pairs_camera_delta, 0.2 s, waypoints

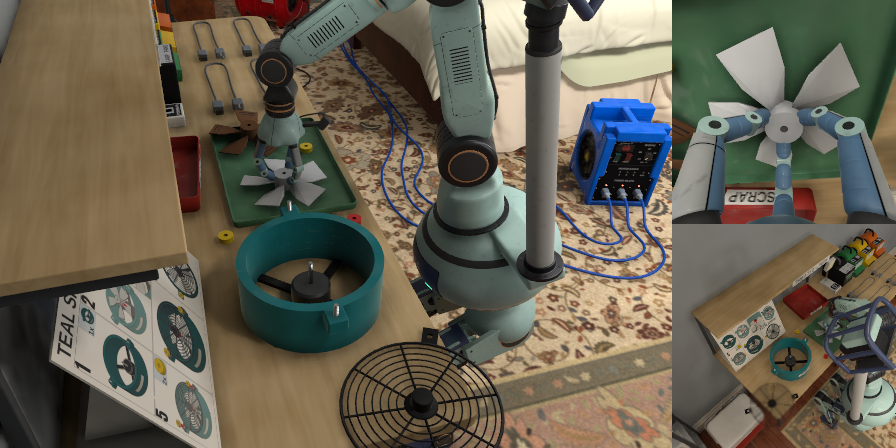R -112 -108 1319, -1 78 62, -34 58 -74, 33, tips 0 -25 145, 21 13 145, -21 12 145. Base. Camera 772, 1 -78 -62

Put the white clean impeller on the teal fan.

position x=+0 y=-14 z=-11 grip=-15 thumb thumb_x=+0 thumb_y=+21 thumb_z=-10 index index_x=-29 index_y=-17 index_z=-19 middle middle_x=+28 middle_y=-15 middle_z=-17 | base forward=+0 left=+0 turn_left=+0.0
